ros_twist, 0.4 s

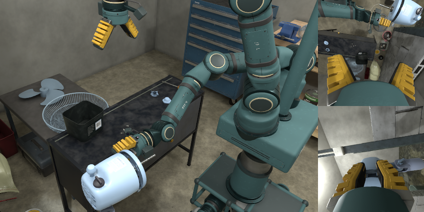R 308 600 974, 13 99 0, 0 0 -100, 22. L 411 500 1297, 0 0 -100, 0 100 0, 87. Camera -158 988 1614, 51 -63 -59, -75 -66 6

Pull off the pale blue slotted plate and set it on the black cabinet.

right_twist: {linear: {x: -0.005, y: -0.044, z: -0.001}, angular: {x: 0.00, y: 0.00, z: -0.01}}
right_gripper: {position: 0.006}
left_twist: {linear: {x: 0.000, y: 0.000, z: 0.000}, angular: {x: 0.00, y: 0.00, z: 0.00}}
left_gripper: {position: 0.087}
